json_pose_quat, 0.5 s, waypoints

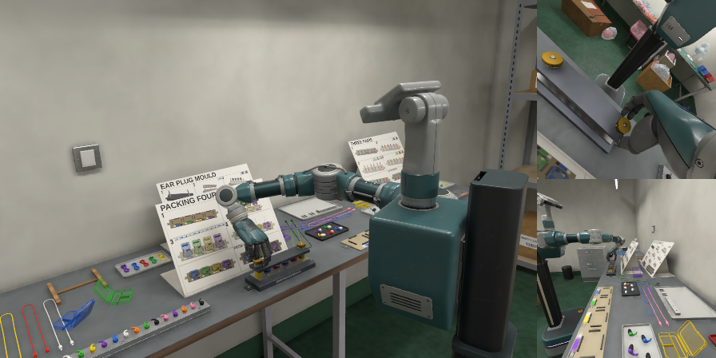R 545 -43 85, 1 0 -100, -100 7 -1, 37, tips 15 21 124, 24 72 125, 6 73 126, -10 40 66, -22 39 60. Base. Camera -186 806 668, 60 -75 -27, -79 -61 -5
{"arm": {"position": [0.545, -0.043, 0.085], "rotation": [0.003, -0.683, 0.730, -0.002], "gripper": 0.037, "thumb": [0.015, 0.021, 0.124], "index": [0.024, 0.072, 0.125], "middle": [0.006, 0.073, 0.126], "ring": [-0.010, 0.040, 0.066], "little": [-0.022, 0.039, 0.060]}, "base": [0.000, 0.000, 0.000]}

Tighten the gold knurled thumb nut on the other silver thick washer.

{"arm": {"position": [0.546, -0.043, 0.085], "rotation": [0.002, -0.684, 0.729, -0.005], "gripper": 0.026, "thumb": [0.015, 0.027, 0.124], "index": [0.024, 0.067, 0.125], "middle": [0.006, 0.067, 0.126], "little": [-0.021, 0.039, 0.060]}}
